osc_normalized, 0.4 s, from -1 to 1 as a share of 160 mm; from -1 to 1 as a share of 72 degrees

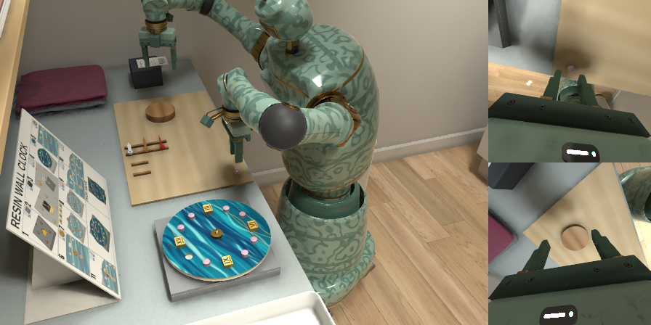R 502 -321 163, 1 0 -100, -92 40 -1, 80. L 378 134 79, -1 2 -100, 0 -100 -2, 32. Base. Camera 676 1110 820, -25 -76 -60, -95 31 1

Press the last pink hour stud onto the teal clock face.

[0.000, 0.000, 0.000, 0.000, 0.000, 0.000, -0.45, -0.015, -0.015, -0.150, 0.000, 0.000, 0.000, 0.41, 0.000, 0.000, 0.000]
